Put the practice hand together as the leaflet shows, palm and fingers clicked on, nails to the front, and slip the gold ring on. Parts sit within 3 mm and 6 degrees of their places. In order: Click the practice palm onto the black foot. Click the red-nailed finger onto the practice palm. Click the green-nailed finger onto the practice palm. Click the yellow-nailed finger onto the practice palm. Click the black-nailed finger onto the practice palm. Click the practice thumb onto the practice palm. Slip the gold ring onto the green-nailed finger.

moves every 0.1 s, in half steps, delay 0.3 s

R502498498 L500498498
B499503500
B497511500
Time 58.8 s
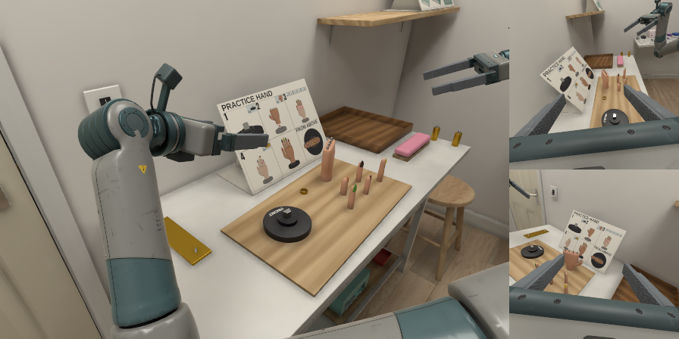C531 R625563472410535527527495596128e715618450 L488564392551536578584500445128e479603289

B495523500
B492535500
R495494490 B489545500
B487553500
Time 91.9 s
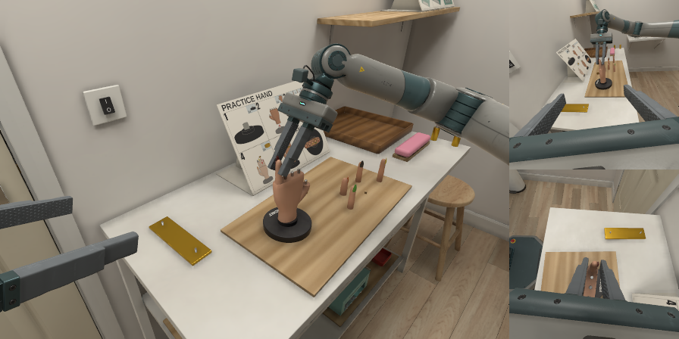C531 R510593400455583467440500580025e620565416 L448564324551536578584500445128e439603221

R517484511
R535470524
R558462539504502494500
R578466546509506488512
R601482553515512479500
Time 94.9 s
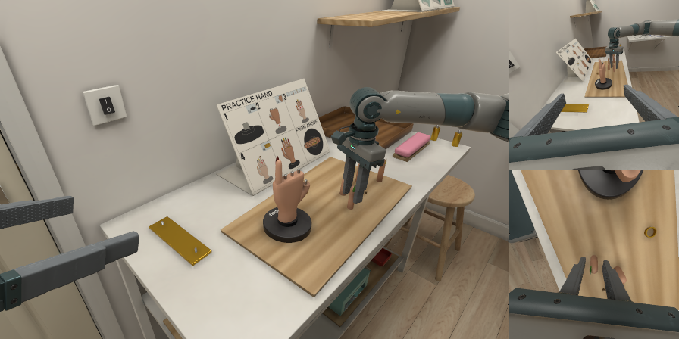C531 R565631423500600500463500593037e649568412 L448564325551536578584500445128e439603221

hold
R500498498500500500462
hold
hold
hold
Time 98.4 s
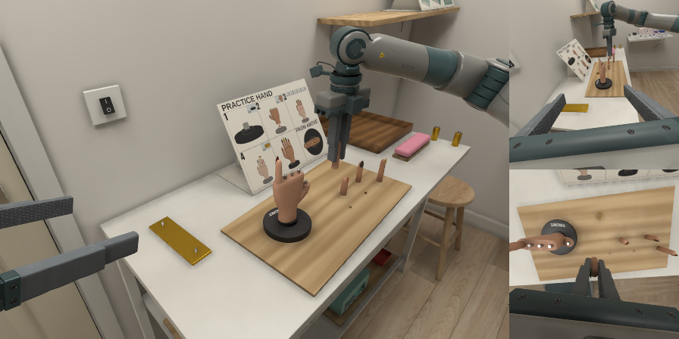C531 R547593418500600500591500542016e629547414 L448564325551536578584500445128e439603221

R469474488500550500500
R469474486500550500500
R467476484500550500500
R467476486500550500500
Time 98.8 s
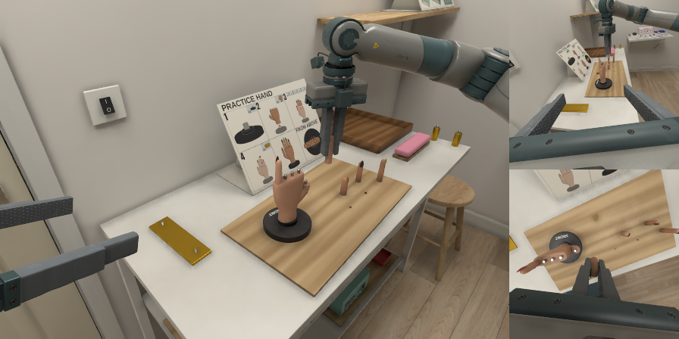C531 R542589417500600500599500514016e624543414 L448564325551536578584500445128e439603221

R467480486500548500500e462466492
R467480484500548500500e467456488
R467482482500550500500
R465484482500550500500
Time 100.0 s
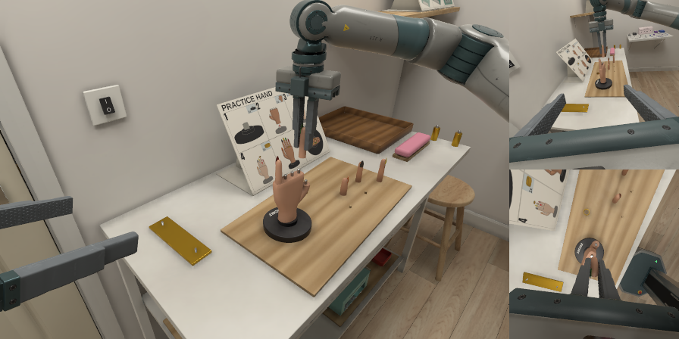C531 R524582409500600500577500437016e607532410 L448564324551536578584500445128e439603221

R469532476500518500500
R473536479
R483528485
R492514492500502502500
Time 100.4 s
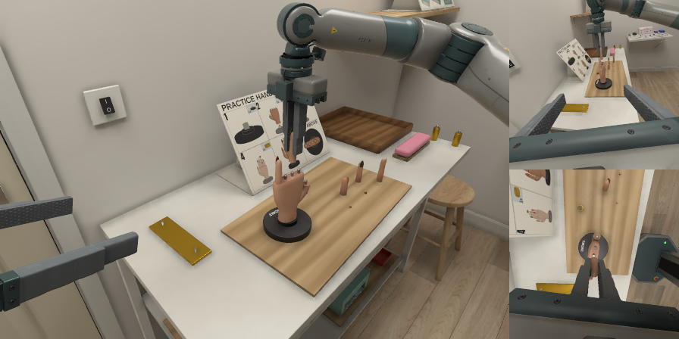C531 R518585405501600500561500421016e601532409 L448564324551536578584500445128e439603221

hold
hold
hold
hold
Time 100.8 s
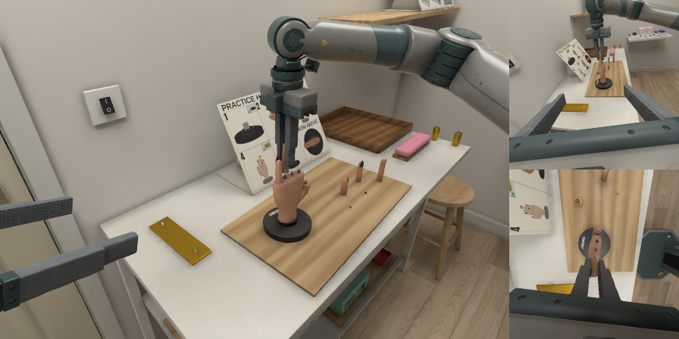C531 R515589404500600500559500420016e599533409 L448564324551536578584500445128e439603221

R504506500
R504514502500500498500
R504516500
hold
R502504496
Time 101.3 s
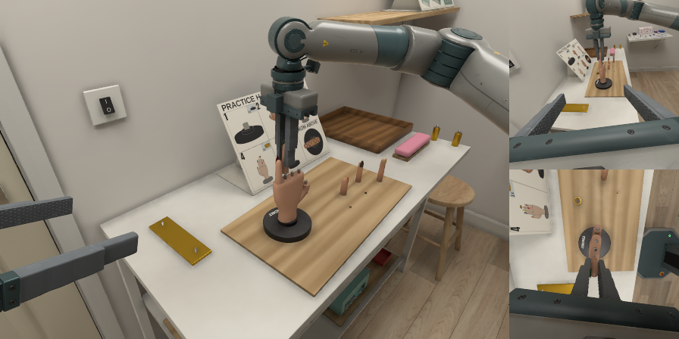C531 R515590404500600500559500420016e600534410 L448564324551536578584500445128e439603221

R506502496
R506502500
R506504502
R502504504
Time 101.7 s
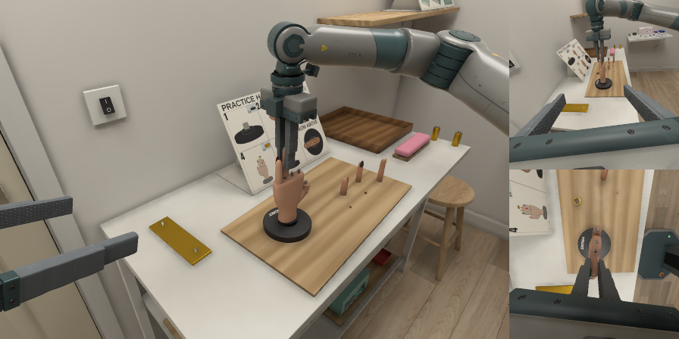C531 R515591404501600500559500420016e599534410 L448564324551536578584500445128e439603221

R498502502
R498500500
R498500496
R500502498
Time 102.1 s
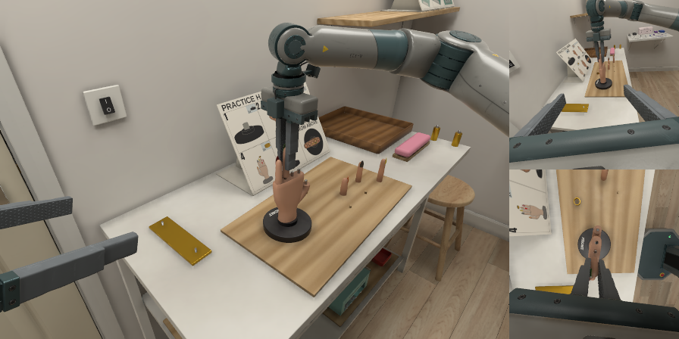C531 R516592404501600499560499420016e599535410 L448564324551536578584500445128e439603221

R502502498
hold
hold
hold
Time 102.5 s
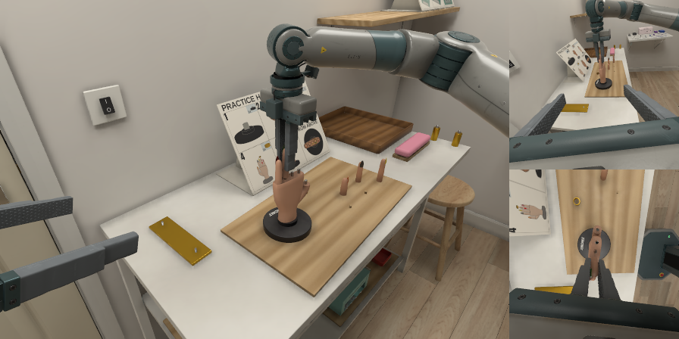C531 R515592404501600500559499420016e599535410 L448564324551536578584500445128e439603221

R502504500
R502510500
R502516500
R502518500
R502520498
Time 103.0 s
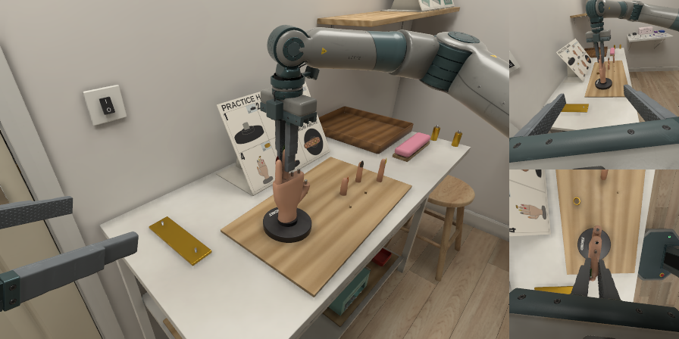C531 R515593404501600500559499420016e599535410 L448564324551536578584500445128e439603221

R502524500
R502524500
hold
R502514500
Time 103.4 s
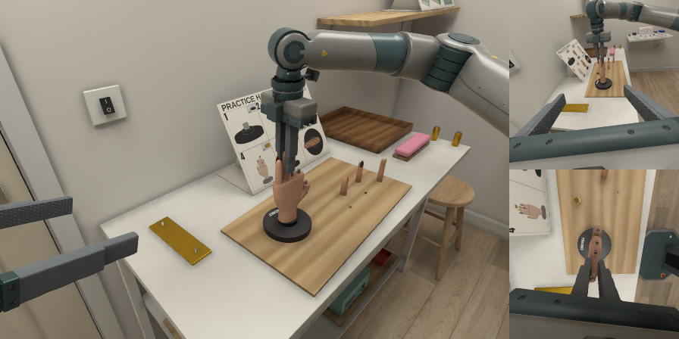C531 R515594404501600500559500420016e600536410 L448564324551536578584500445128e439603221

R502506500
R502500500
R502494500
hold
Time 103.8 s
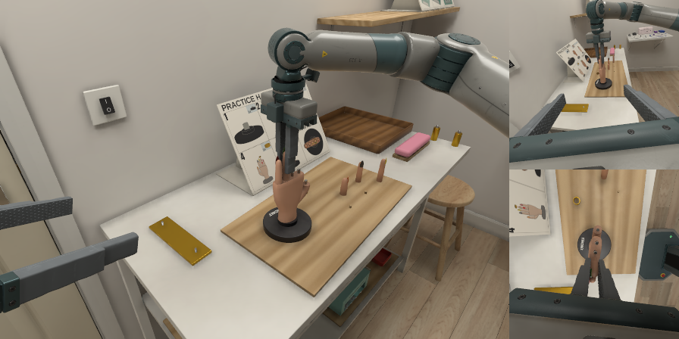C531 R515594404501600499559499420016e599536410 L448564324551536578584500445128e439603221

hold
hold
R502494498500500500510
hold
hold
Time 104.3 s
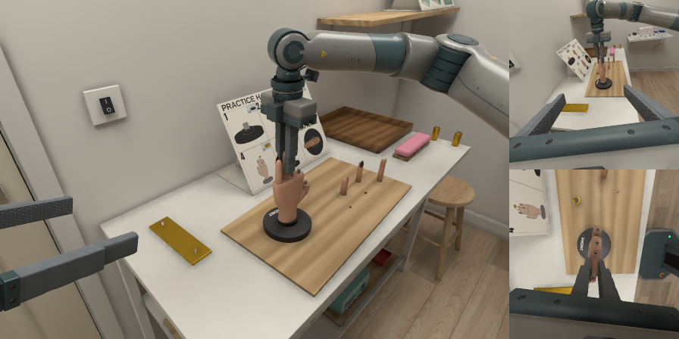C531 R515594404501600499559499420016e600536410 L448564325551536578584500445128e439603221

hold
hold
hold
hold
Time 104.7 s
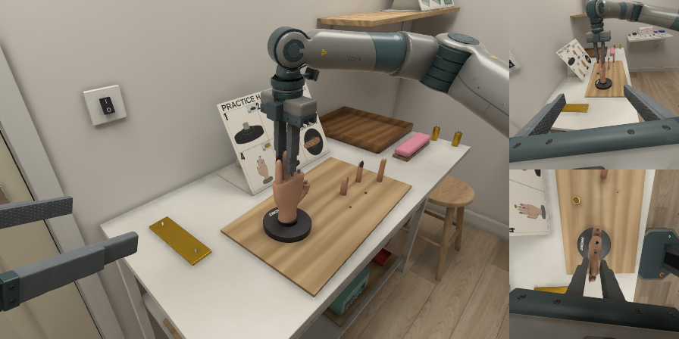C531 R515593404501600499559499420026e599536410 L448564324551536578584500445128e439603221

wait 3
R519484511
R535472524
R550464537502498500500e540484504
R562472541504496496512
R581486552508488490500
R601502563513482485500
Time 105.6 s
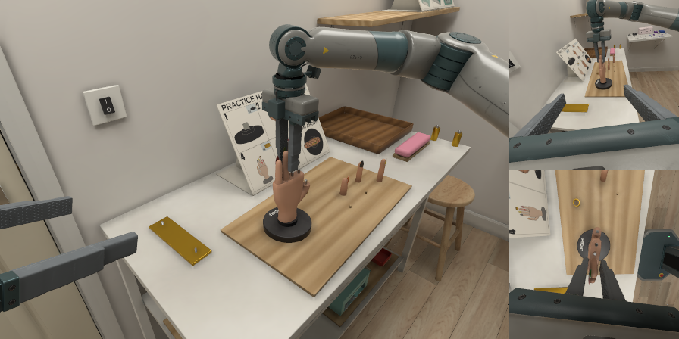C531 R518591406501600500560499420026e603534411 L448564324551536578584500445128e439603221

R619516572517478481500
R627528572519476479500
R629536571521474479500
R629538567523474479500e586520504
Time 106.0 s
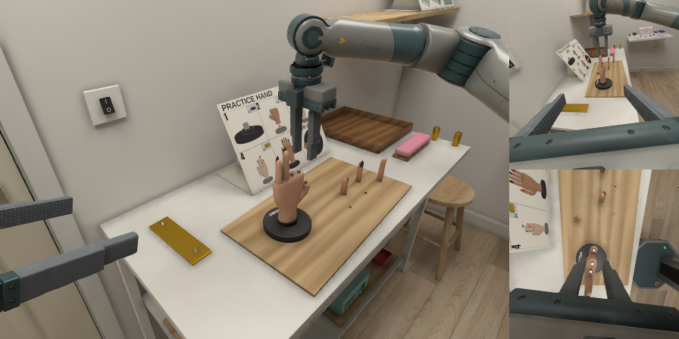C531 R532589415506600505565500424038e614534412 L448564324551536578584500445128e439603221

R629538567523474479500e590518501
R629536569523474481500
R627536570525474481500
R627536572525474483500
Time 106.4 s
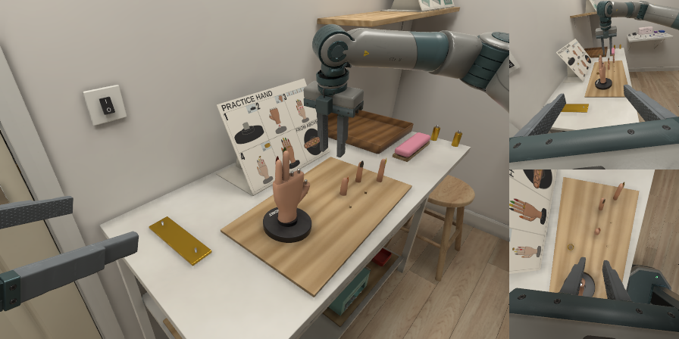C531 R553595427516597518575500434038e629537413 L448564325551536578584500445128e439603221

R625536572527474483500
R621536572527474485500
R613536570525476487500e601538475
R601536563523478489500
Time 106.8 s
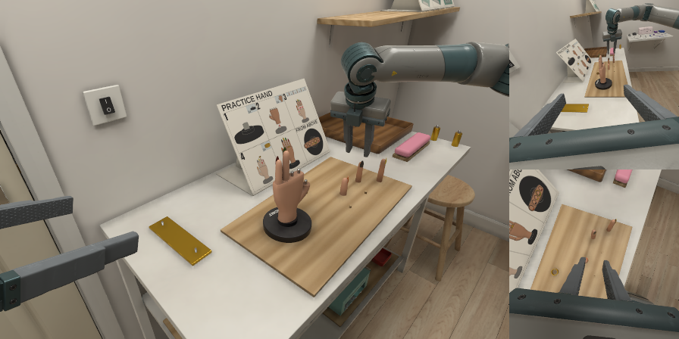C531 R574601439521592534584500446038e647543411 L448564325551536578584500445128e439603221

R574534550
R546532532508492496500
R521522517
R508510506
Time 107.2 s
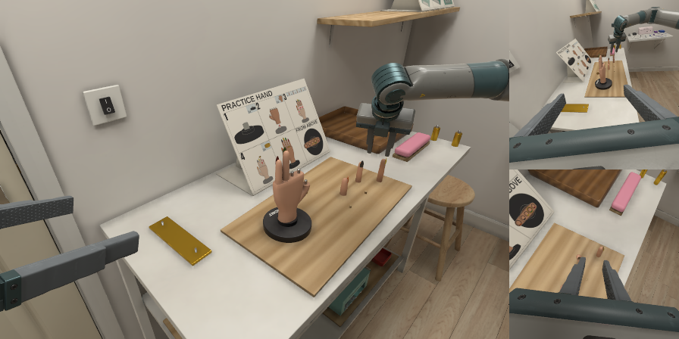C531 R592607450522584549591500459038e663549407 L448564325551536578584500445128e439603221

hold
hold
hold
hold
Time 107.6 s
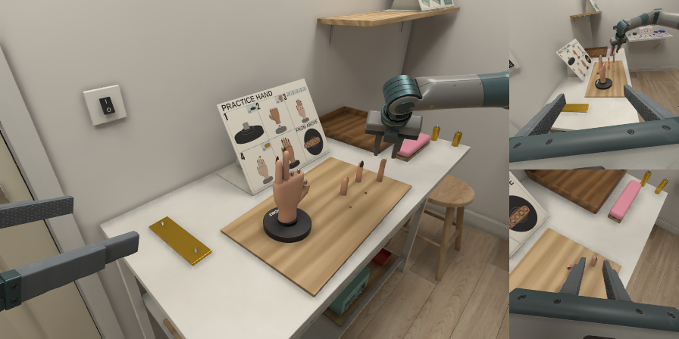C531 R596611454522583551592500461038e666551406 L448564325551536578584500445128e439603221

hold
hold
R498496496
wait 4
R504518504
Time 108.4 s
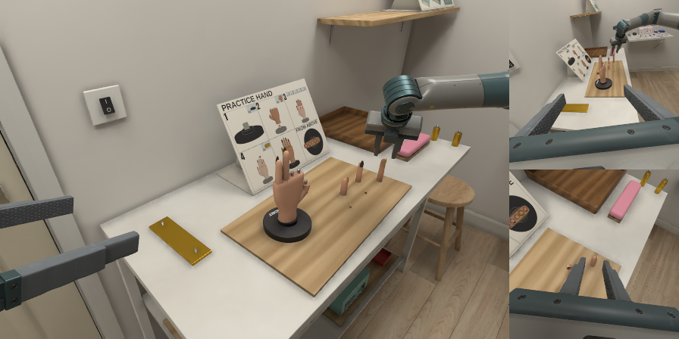C531 R596611453522583551592500461038e665551406 L448564325551536578584500445128e439603221

R507538510502502500500
R511566517
R513580521
R513582521
R511570519500500500500
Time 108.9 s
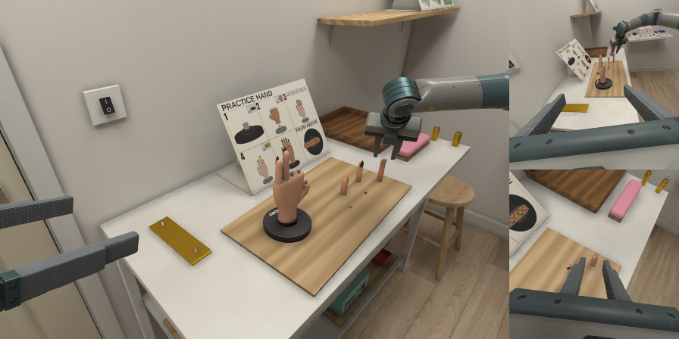C531 R596616455522583551592500460038e665553406 L448564325551536578584500445128e439603221

R507554514e488512505
R504540508e492502504
R504524504e492502504
hold
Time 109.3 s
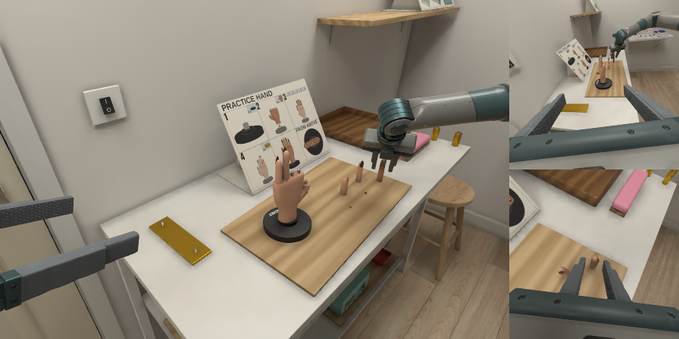C531 R598629458523583551591500459038e665557407 L448564325551536578584500445128e439603221

hold
hold
hold
R500496498500500500462
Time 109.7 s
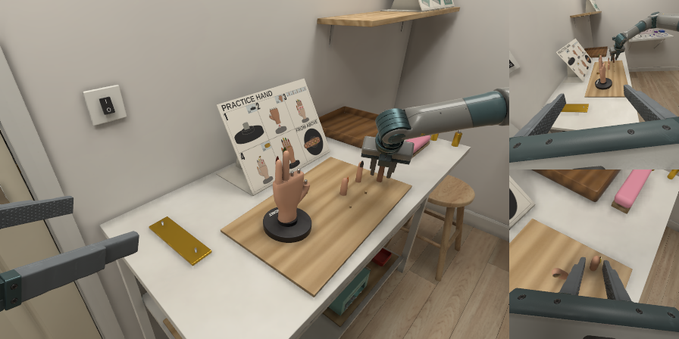C531 R599632459523583551591500460038e665557407 L448564325551536578584500445128e439603221

hold
hold
R500498498
hold
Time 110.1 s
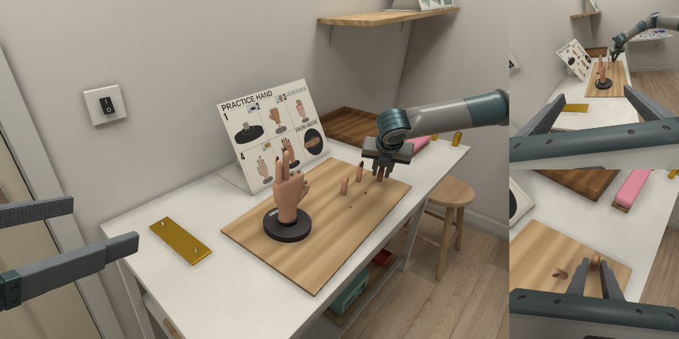C531 R599632459523583551591500460016e665557407 L448564325551536578584500445128e439603221

hold
R500478498
R500456498
R494436498500492500500
R490430494500484500500
R480434491500470500500
R473438489500460500500
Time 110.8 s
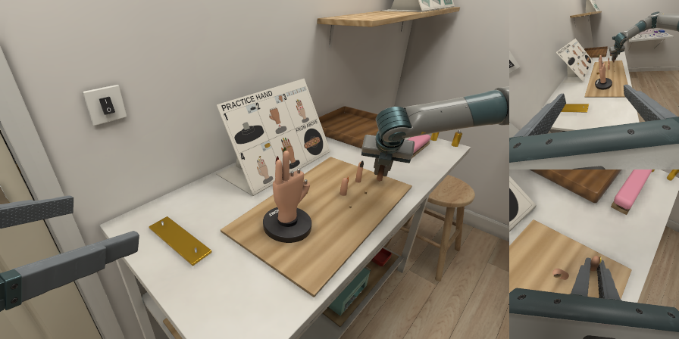C531 R599629459522583551592500460015e666556406 L448564325551536578584500445128e439603221

R467442486502454500500
R461444484502450500500
R457446480502450500500
R455446480500448500500
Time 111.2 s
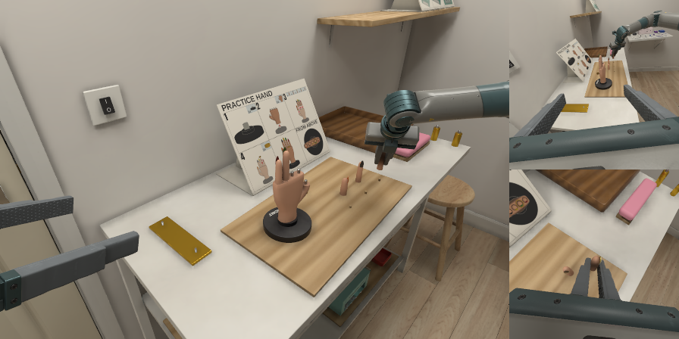C531 R594617458512583555598500479015e670554404 L448564325551536578584500445128e439603221

R453450478500448500500
R453450476500448500500
R451454474500450500500e512490493
R451454472500450502500e510488493
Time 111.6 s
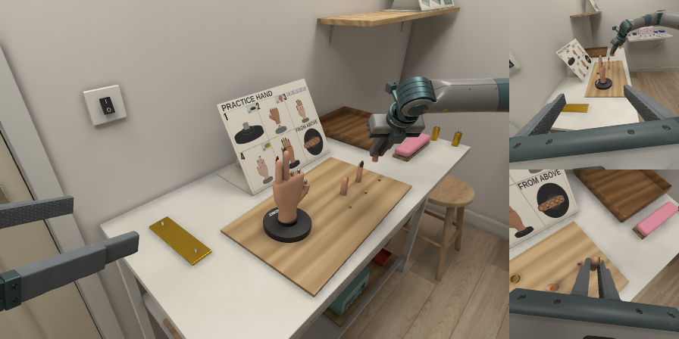C531 R588609455498583556600500505015e674554402 L448564325551536578584500445128e439603221

R449456469500450502500
R448458467500448502500
R448460467500448500500
R448462465500448500500
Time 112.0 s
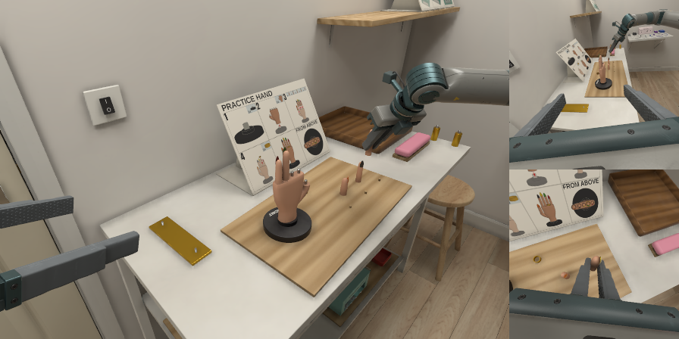C531 R580602451481583553594500533015e676553400 L448564325551536578584500445128e439603221

R448462465500450500500
R446464463500450500500
R446466461500450502500
R446468461500448502500
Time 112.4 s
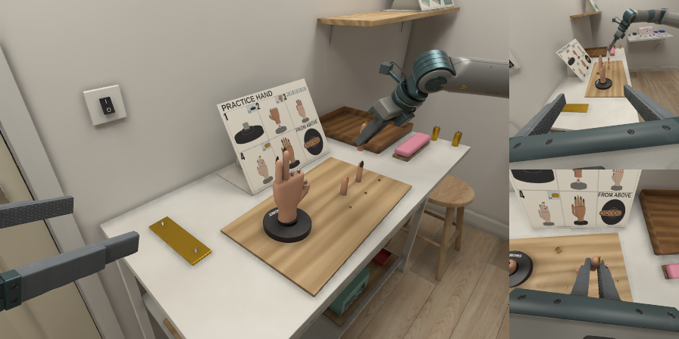C531 R570595445465583544578500562015e676552400 L448564325551536578584500445128e439603221

R446470461500448502500
R446470459500448500500
R446472457500450500500e471480513
R446474457500450500500e465478514
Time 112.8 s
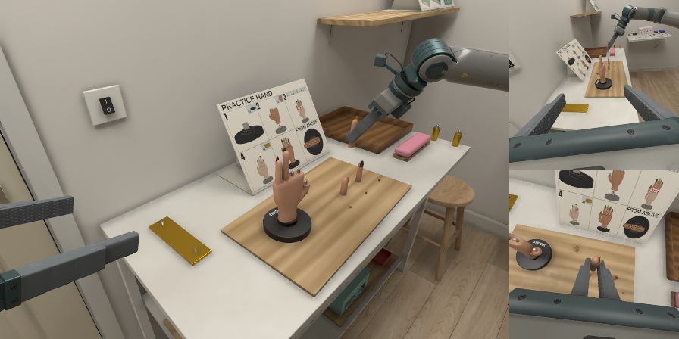C531 R561590439454583532557500582015e674550401 L448564325551536578584500445128e439603221

R446474457500450500500e465478514
R448476457500448500500
R446478455500448502500
R446480455500448502500
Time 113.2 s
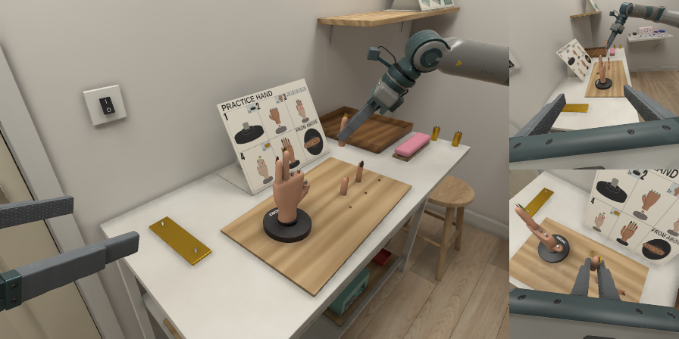C531 R553587434448583519534500594015e669547403 L448564325551536578584500445128e439603221

R448482455500450502500
R448484455500450500500
R448486455500450500500
R448488453500448500500
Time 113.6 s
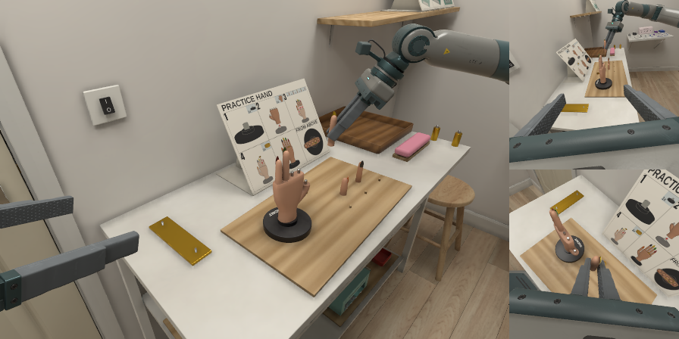C531 R544583427444583503505500600015e662545406 L448564325551536578584500445128e439603221

R448490453500448500500e429484518
R450494453500450502500
R450498453500450502500
R452504456500452500500
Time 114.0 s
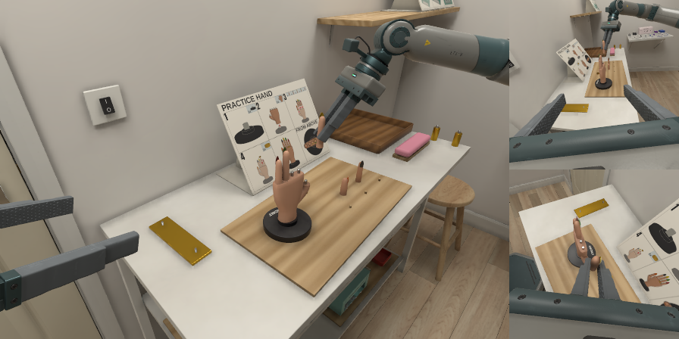C531 R535581420446583487476500597015e652543410 L448564325551536578584500445128e439603221

R452516458500458500500
R454526460500468500500
R460536464
R467538470
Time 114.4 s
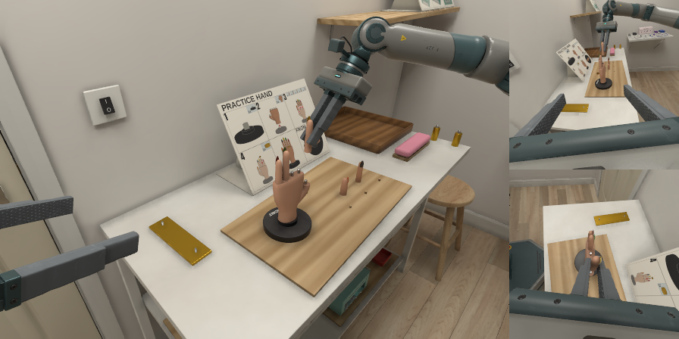C531 R527582413452583472450500586015e639541412 L448564325551536578584500445128e439603221

R481528481
hold
hold
hold
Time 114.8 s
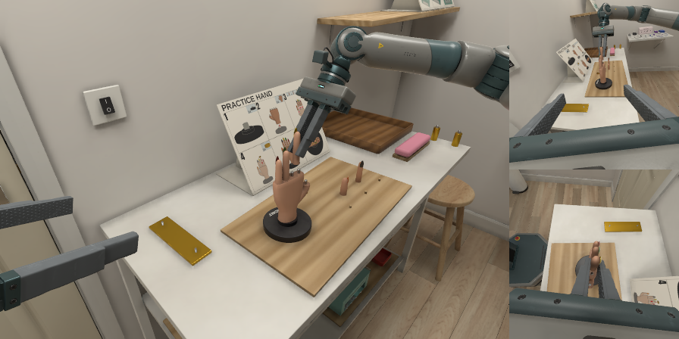C531 R519588407455583467441500580015e633544414 L448564325551536578584500445128e439603221

R502498500500498500500
hold
hold
hold
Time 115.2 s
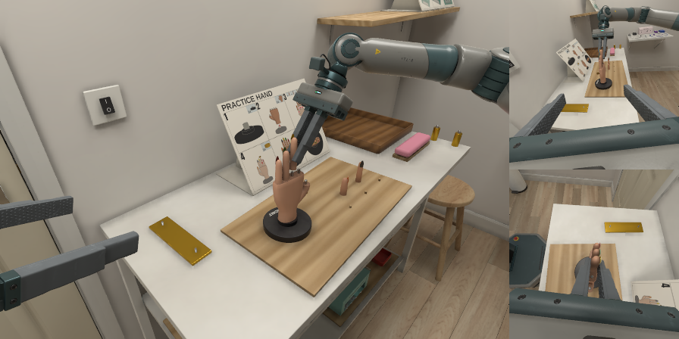C531 R519589407455583467441500580015e633544414 L448564325551536578584500445128e439603221

R500506496
R500512496
R500514498
R502510500
R500504500
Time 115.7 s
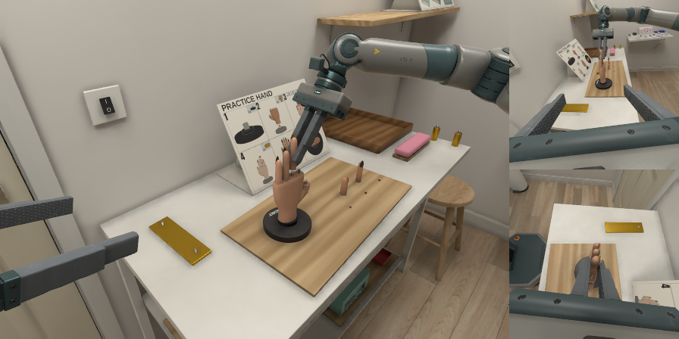C531 R519589406455583466440500580015e633544414 L448564325551536578584500445128e439603221

R498502500
R498500498
R498500494
R502500494
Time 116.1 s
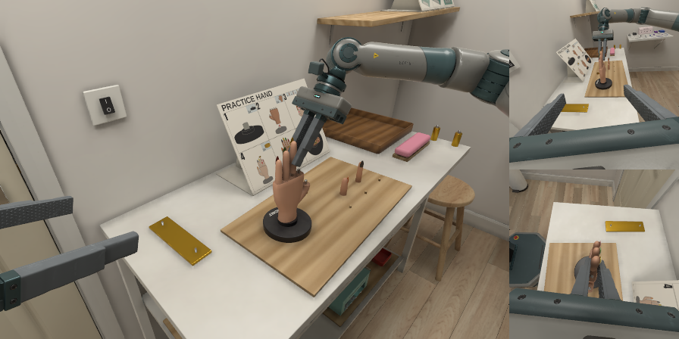C531 R519591407455583466440500580015e633545414 L448564325551536578584500445128e439603221

R504500494
R506502498
R506502500
R504504500
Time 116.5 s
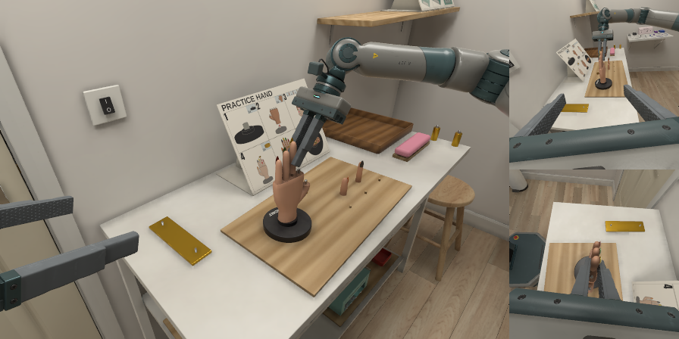C531 R519591406455583466440500580015e633545414 L448564325551536578584500445128e439603221

R500504498500500500500
hold
hold
hold
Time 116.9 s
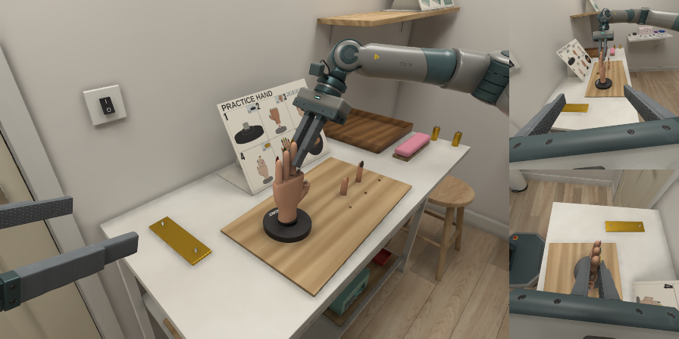C531 R519592406455583466440500580015e633546414 L448564324551536578584500445128e439603221

R500504498
R500510498
R500516496e498500500
R500518496e498500500
R500518496e494506502
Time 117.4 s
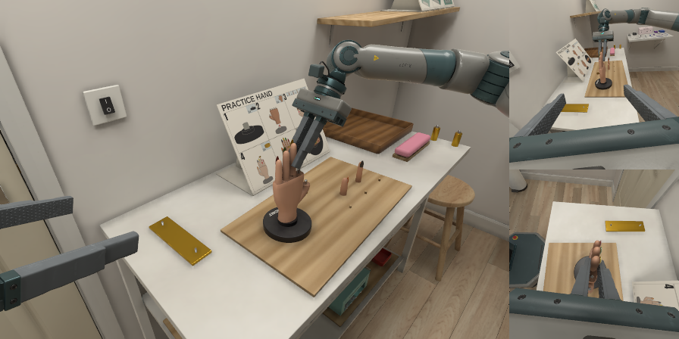C531 R519593406455583466440500580015e633546414 L448564325551536578584500445128e439603221

R500522496e496510502
hold
hold
R500512496
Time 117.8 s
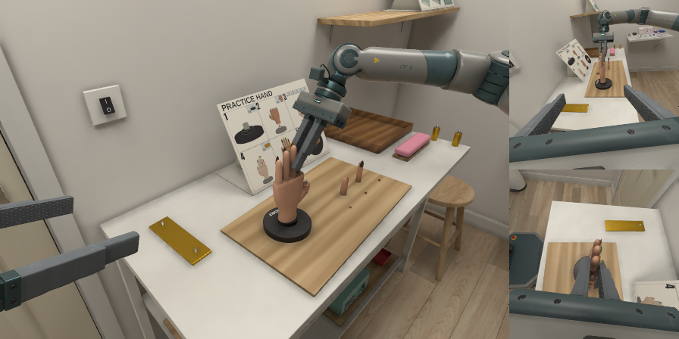C531 R519594406454582467440499580015e634546414 L448564324551536578584500445128e439603221

R500504496
R500498496
R500492496
hold
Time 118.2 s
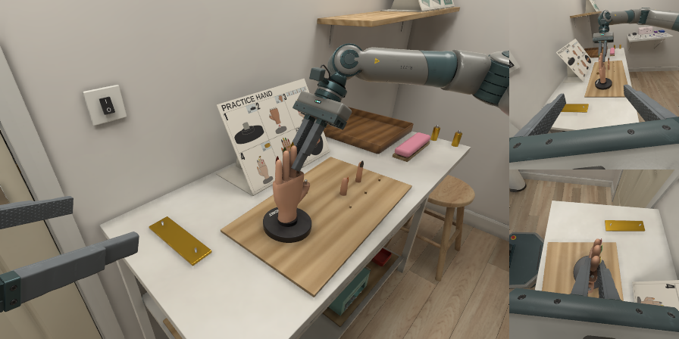C531 R519594406454582467440499580015e633546414 L448564324551536578584500445128e439603221

hold
hold
hold
R500492496500500500510
hold
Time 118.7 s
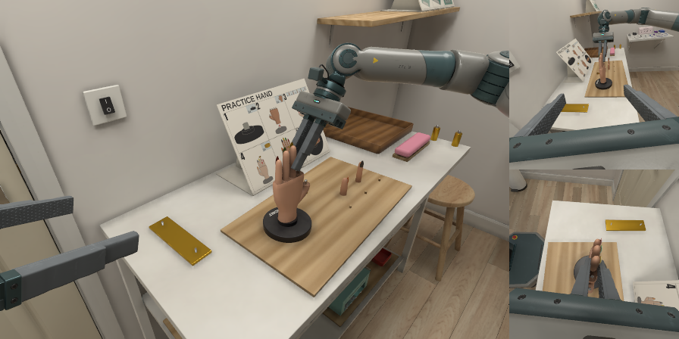C531 R519594406455583466440500580015e633546414 L448564325551536578584500445128e439603221

hold
hold
hold
hold
